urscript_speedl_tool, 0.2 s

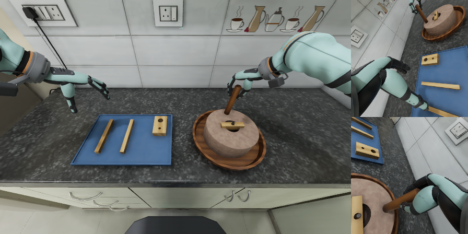R 224 281 371, -2 100 1, -64 -2 77, 15, tips 12 26 104, 20 53 105, 5 53 105. L -249 236 274, 0 100 0, -71 -1 -70, 79, tips 13 7 104, 18 -85 105, 3 -85 105. Base. Head 0 38. Camera 470, 0 74 67, 100 0 0

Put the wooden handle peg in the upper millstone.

speedl(in_tool([0.000, 0.001, 0.024, 0.00, 0.00, 0.00]), a=5) # right
rq_move(253) # right
set_thumb([0.005, 0.000, 0.003]) # right
set_index([0.000, 0.000, 0.000]) # right
set_middle([0.000, 0.000, 0.000]) # right
speedl(in_tool([0.000, 0.000, 0.000, 0.00, 0.00, 0.00]), a=5) # left
rq_move(6) # left
set_thumb([0.000, 0.000, 0.000]) # left
set_index([0.000, 0.000, 0.000]) # left
set_middle([0.000, 0.000, 0.000]) # left
set_base([0.000, 0.000, 0.00])
set_head([0.00, 0.00])
